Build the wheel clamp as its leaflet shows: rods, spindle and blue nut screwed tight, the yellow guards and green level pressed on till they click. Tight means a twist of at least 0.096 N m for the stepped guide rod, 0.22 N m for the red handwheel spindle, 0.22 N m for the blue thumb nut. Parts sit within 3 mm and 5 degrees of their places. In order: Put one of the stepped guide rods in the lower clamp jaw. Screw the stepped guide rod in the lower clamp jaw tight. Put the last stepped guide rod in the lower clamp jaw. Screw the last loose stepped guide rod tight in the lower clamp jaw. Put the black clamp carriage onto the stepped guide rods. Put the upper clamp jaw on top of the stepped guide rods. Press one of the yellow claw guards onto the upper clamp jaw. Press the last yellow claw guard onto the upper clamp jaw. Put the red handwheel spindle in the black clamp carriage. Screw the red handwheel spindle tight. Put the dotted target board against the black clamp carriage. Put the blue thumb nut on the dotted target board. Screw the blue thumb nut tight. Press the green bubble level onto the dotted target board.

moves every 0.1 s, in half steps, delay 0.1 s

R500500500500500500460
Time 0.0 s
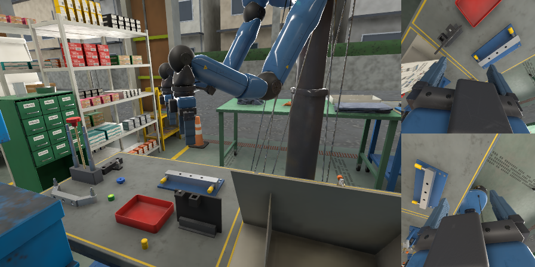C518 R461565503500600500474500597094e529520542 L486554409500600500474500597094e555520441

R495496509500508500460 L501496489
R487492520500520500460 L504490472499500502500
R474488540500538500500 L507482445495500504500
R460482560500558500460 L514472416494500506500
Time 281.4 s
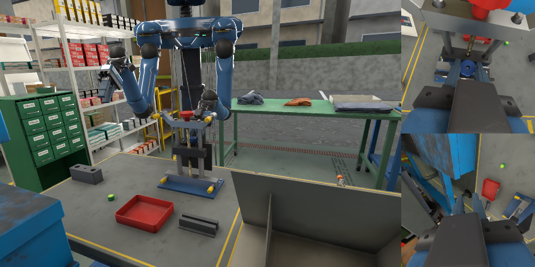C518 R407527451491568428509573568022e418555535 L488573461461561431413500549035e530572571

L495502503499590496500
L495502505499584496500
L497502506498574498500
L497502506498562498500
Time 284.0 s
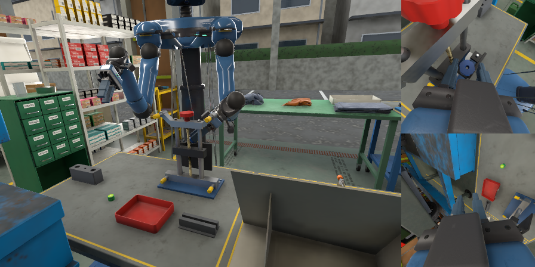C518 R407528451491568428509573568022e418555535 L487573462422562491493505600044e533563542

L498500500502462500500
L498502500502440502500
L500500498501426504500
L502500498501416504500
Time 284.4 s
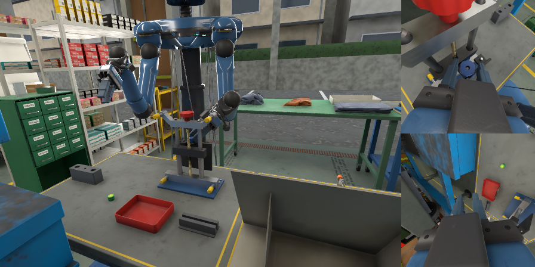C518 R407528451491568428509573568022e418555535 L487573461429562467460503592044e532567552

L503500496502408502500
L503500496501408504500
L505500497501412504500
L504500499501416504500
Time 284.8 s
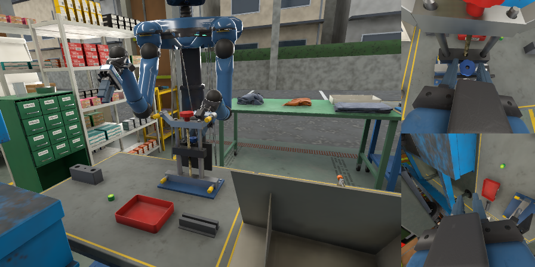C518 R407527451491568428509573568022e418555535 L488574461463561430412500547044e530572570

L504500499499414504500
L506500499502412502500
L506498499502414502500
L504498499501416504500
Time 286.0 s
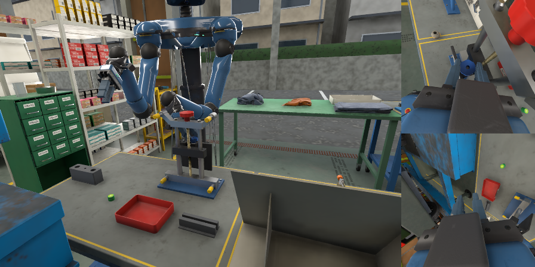C518 R407528451491568428509573568022e418555535 L489573461548562439424495435035e509565554

L502500500500524498500
L500500500500548498500
L498502498500566498500
L498502498499576496500
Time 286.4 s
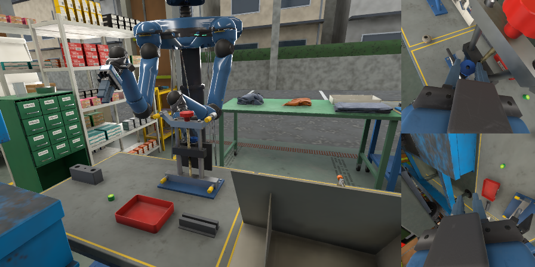C518 R407528451491568428509573568022e418555535 L489573461532562428410496456035e514567559

L498502498499582496500
L496502499499586496500
L496502499499586496500
L496502501499584496500
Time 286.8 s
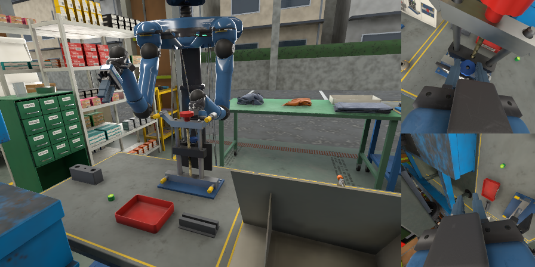C518 R407527451491568428509573568022e418555535 L488573461485561422402499518034e527572571

L496504501499584496500
L495504503499588496500
L495504503499592496500
L495502503499588496500
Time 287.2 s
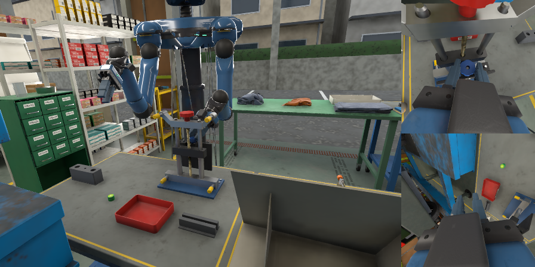C518 R407527451491568428509573568022e418555535 L487573461442561446434502575034e531571567

L495502505499582496500
L497502506498570498500
L497502506498554498500
L497502504500528500500
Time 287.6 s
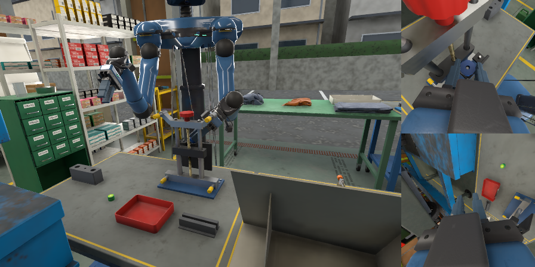C518 R407528451491568428509573568022e418555535 L487573462424562482480504598034e533565547

L497500504500508500500
hold
hold
L500498500500500500500
hold
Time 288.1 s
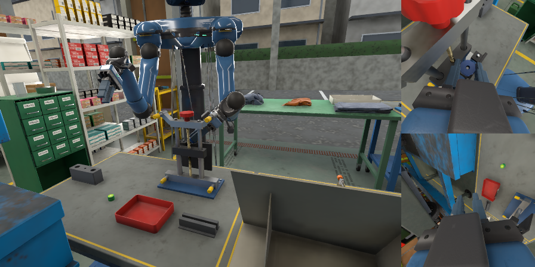C518 R407528451491568428509573568022e418555535 L487573462422562491492505600034e533563542

hold
hold
L500500502500500500514
L500500502500500500509
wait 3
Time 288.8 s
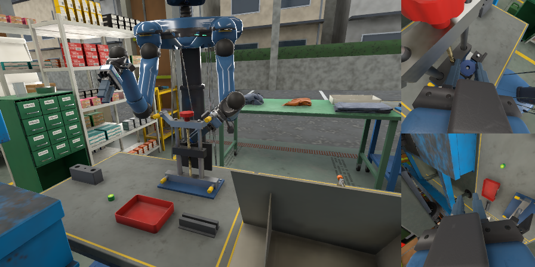C518 R407528451491568428509573568022e418555535 L487573462422562491492505600035e533563542

L500498500
L500498500500494500500
L498500500500474500500
L498502500502450502500
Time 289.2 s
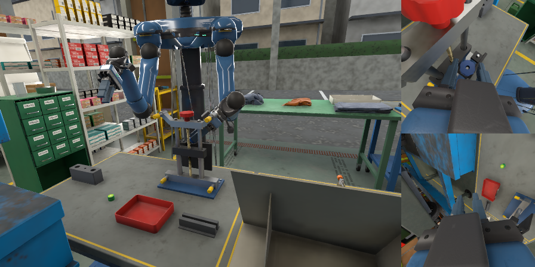C518 R407528451491568428509573568022e418555535 L487573462423562490490504599043e533564543

L500500498501432504500
L502500498501420504500
L503500496502412502500
L503500496502408502500
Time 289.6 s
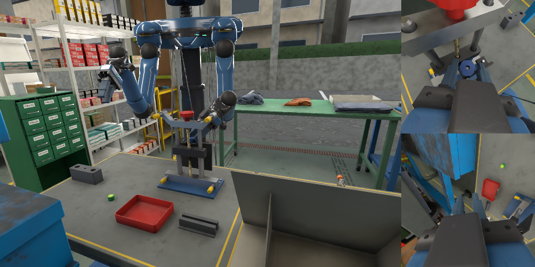C518 R407528451491568428509573568022e418555535 L487574461435561456445502584043e531570560

L503500496501410504500
L504500499501412504500
L504500499501414504500
L505500497499414504500
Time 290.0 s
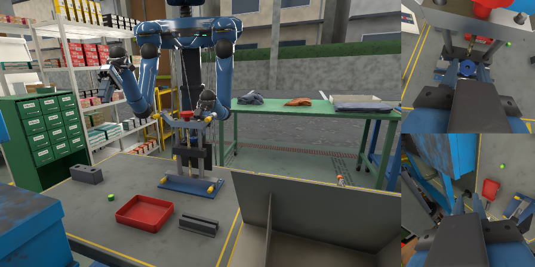C518 R407527451491568428509573568022e418555535 L488574461475562425405499531043e529572572

L506500499500412502500
L506498501502414502500
L506496501501420504500
L504498501501430504500
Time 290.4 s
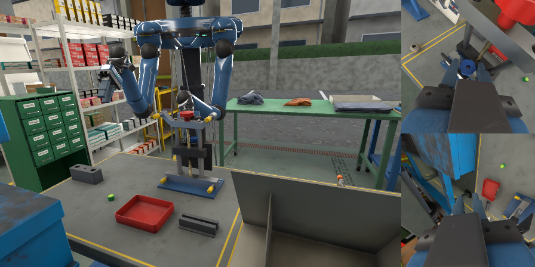C518 R407527451491568428509573568022e418555535 L489574461518561423403497475043e519569563

L504498503502452502460
L504498503500478500460
L502500502500494500460
L500500502502500500460
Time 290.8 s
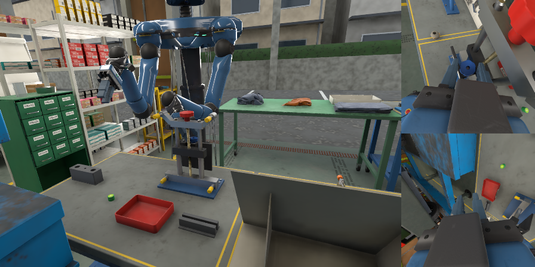C518 R407528451491568428509573568022e418555535 L489573461548562438424495436041e509565554

hold
hold
L502500500500514500500
L500500500500538498500
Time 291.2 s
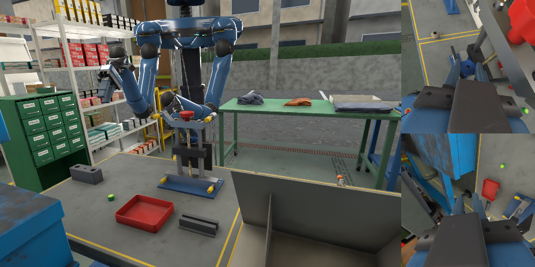C518 R407528451491568428509573568022e418555535 L489573461548562439424496435034e509565554

L498500500500560498500
L498502500500574498500
L498502500499582496500
L496502499499586496500
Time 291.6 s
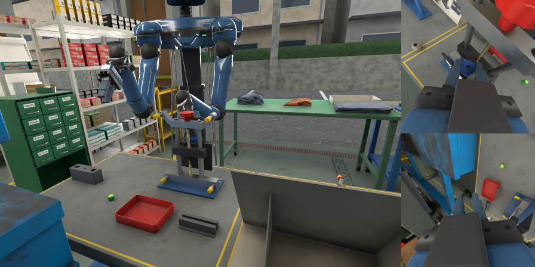C518 R407527451491568428509573568022e418555535 L489573460515561422402497479034e520570564

L496502501501586496500
L496502501501584496500
L496504501499582496500
L495504503499588496500
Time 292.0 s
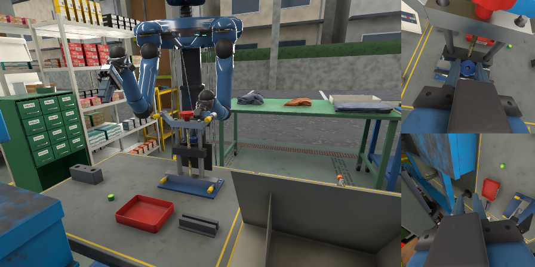C518 R407527451491568428509573568022e418555535 L488573461466561428409500542034e529572572

L495502503499592496500
L495502505499590496500
L497502506499584496500
L497502506499576496500
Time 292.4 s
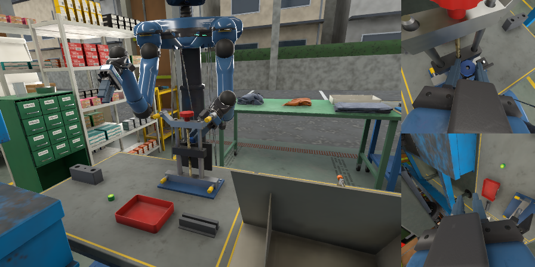C518 R407528451491568428509573568022e418555535 L487573461433561458449503586034e532570559

L497502506498562498500
L497500504500538498500
hold
L500500502500502500500
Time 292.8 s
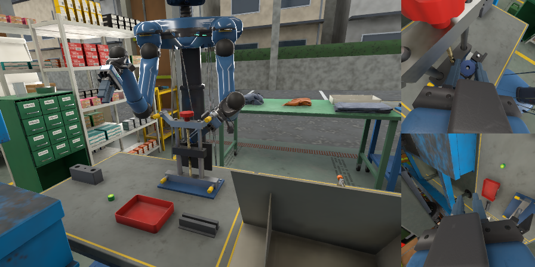C518 R407528451491568428509573568022e418555535 L487573462422562492493504600034e533563542

hold
L500498502500500500500
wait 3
L500498502500500500515
L500498502500500500510
hold
hold
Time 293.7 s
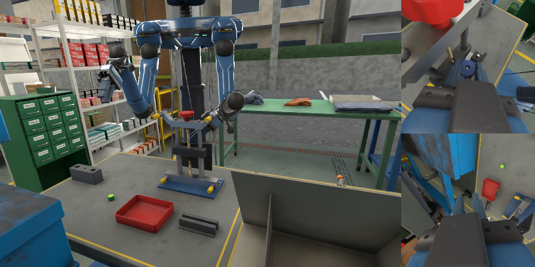C518 R407528451491568428509573568022e418555535 L487573462422562491493505600034e533563542

hold
hold
hold
L498500498502482500500
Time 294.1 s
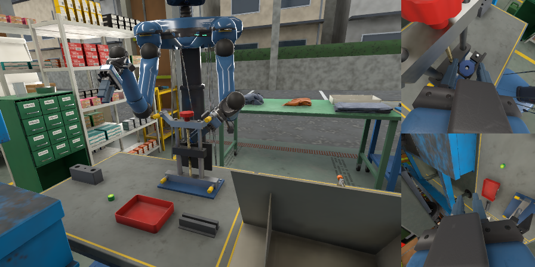C518 R407527451491568428509573568022e418555535 L487573462422562492493505600044e533563542

L498502498502456502500
L500502500502436502500
L502500498502424502500
L503500496502414502500
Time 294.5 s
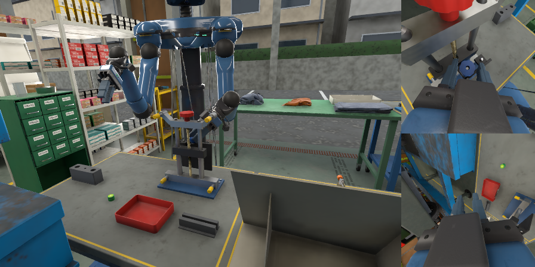C518 R407528451491569428509573568022e418555535 L487574461427562471465503594044e532568553

L503500496501408504500
L503500496499408504500
L505500497499412504500
L504498499501414504500
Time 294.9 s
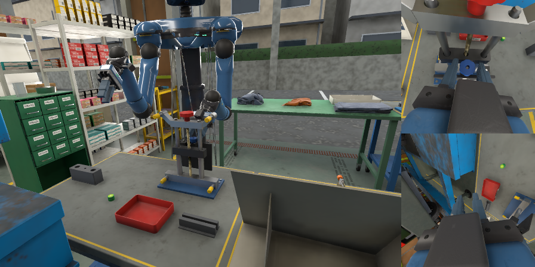C518 R407527451491568428509573568022e418555535 L488574461465561429410500544044e530572570

L504500499501414504500
L507500497501414504500
L506498499502414502500
L506498501502418502500
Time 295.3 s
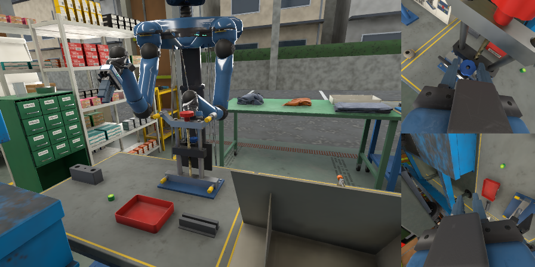C518 R407527451491568428509573568022e418555535 L489574460513562422402497481044e524571568

L504498503500426502500
L504498503500440502460
L502498502502466502460
L502498502502490500460
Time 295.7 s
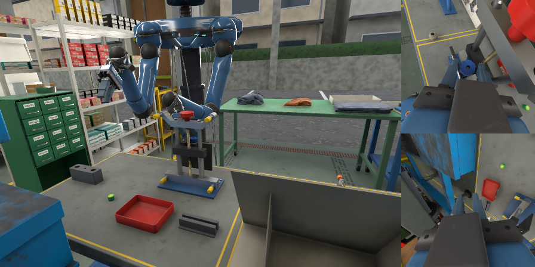C518 R407528451491568428509573568022e418555535 L489574461546562436421496439044e510566556

hold
L502500500500500500490
L502500500500500500490
L502500500500506500490
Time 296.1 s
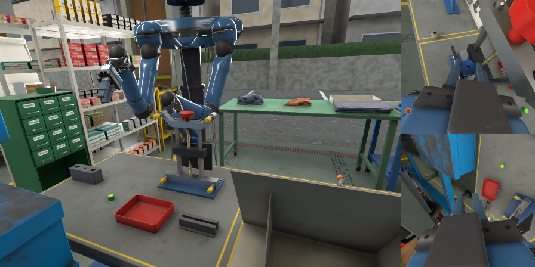C518 R407528451491568428509573568022e418555535 L489573461549562439424495435034e509565554

L500500500500528498500
L498500498500552498500
L498502498498570498500
L498502498499580496500
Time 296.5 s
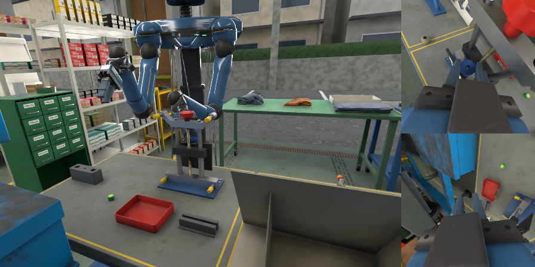C518 R407528451491568428509573568022e418555535 L489573461531562428409496458034e514568559

L496502497499584496500
L496502499499584496500
L496502499499584496500
L496502501499584496500
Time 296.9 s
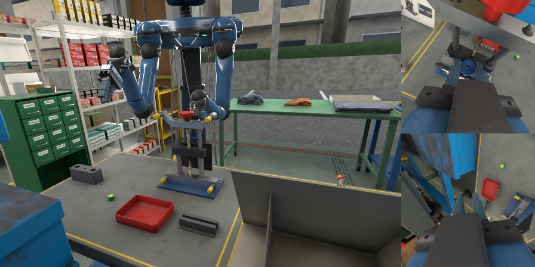C518 R407527451491568428509573568022e418555535 L488573461482561422402499521034e527572571

L496504501499586496500
L493504503499590496500
L495502503499590496500
L495502503499588496500
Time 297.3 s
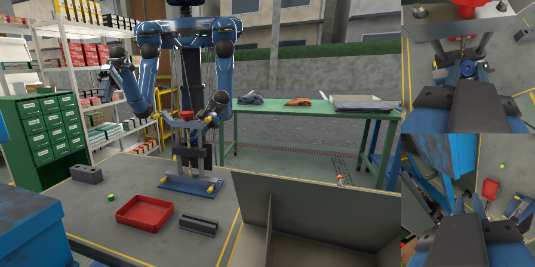C518 R407527451491568428509573568022e418555535 L487573461439561449437502577034e531571566

L495502505499578496500
L497502506499568496500
L497502504500548498500
L497500504500522500500
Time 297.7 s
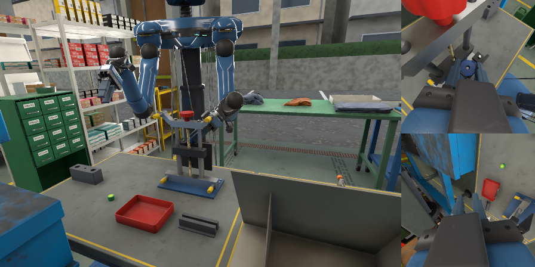C518 R407528451491568428509573568022e418555535 L487573462423562488488504599034e533565546

hold
hold
L500498502500500500500
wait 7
L500498502500500500514
L500498502500500500510
hold
hold
hold
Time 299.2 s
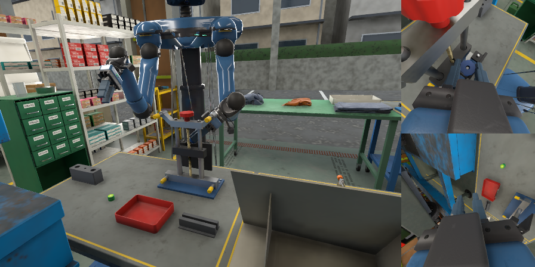C518 R407528451491568428509573568022e418555535 L487573462422562491493505600034e533563542

hold
hold
L500500498502484500500
L498502498502458500500
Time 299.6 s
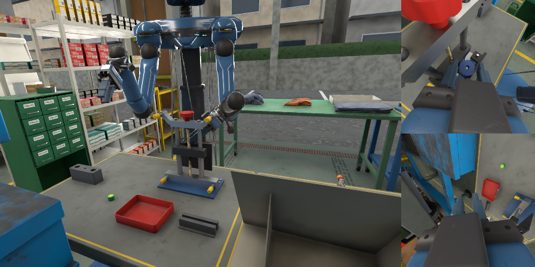C518 R407527451491568428509573568022e418555535 L487573462422562491493505600044e533563542

L498502500502438502500
L500500498501426504500
L503500496501416504500
L503500496502408502500
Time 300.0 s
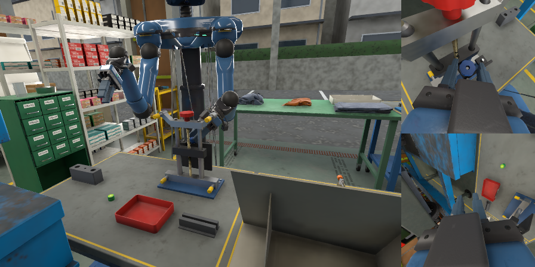C518 R407528451491568428509573568022e418555535 L487574461431562461452502588044e532569557

L503500496502408502500
L505500497499412504500
L504500499499414504500
L504500499501414504500
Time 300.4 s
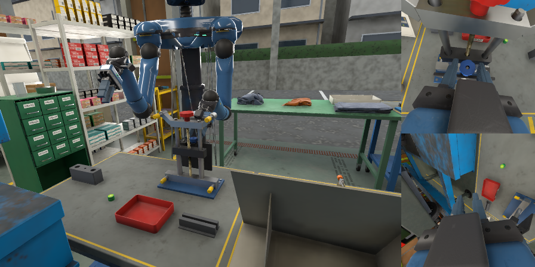C518 R407527451491568428509573568022e418555535 L488574461464561430411500546044e529572572

L506498499501412504500
L506498499501414504500
L506498501501416504500
L504498501502426502500
